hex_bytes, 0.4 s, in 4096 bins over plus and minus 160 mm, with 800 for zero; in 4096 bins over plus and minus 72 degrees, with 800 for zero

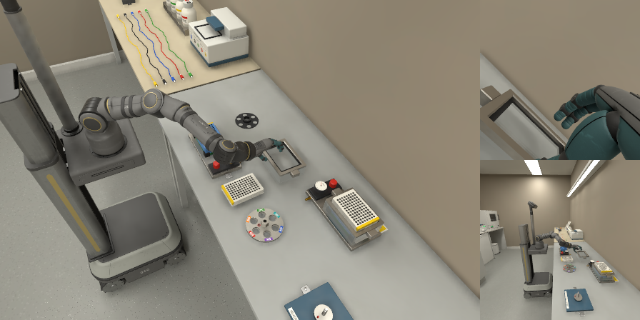R 126 879 815, 47 85 23, 77 -52 36, 49, tips 13 9 104, 18 71 105, 3 70 105. Base. Camera 1820, 1 75 66, 100 -1 0

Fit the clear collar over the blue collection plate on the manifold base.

7FD7E38337F88077F1620800800800800800800800800800800800800
